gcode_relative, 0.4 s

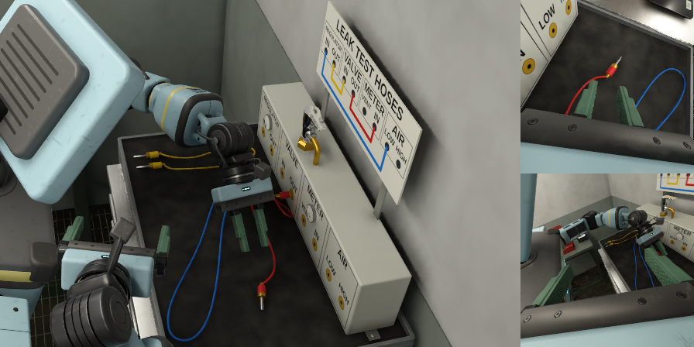R 269 -153 344, 28 91 -29, 95 -31 -5, 110. L 538 14 71, 8 -72 -69, -99 -13 2, 31. Camera 203 -826 1072, 27 69 -67, 95 -29 9

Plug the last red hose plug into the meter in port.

T2 G91 G1 X-11.0 Y-14.9 Z-13.7 A-1.0 B-0.7 C-10.5 S31.1
